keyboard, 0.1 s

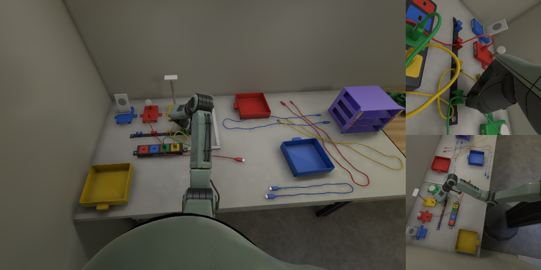R -96 692 614, 12 96 27, -90 -2 44, 0, tips 20 48 149, 22 63 151, 8 54 79, -13 50 70. Base. Head -17 51. Camera 720, 0 78 62, 100 0 0

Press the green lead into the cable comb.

> f2 s1 i2 l1 thumb 0 1 -1 index 0 -1 -1 middle 0 0 -1 ring 0 0 -1
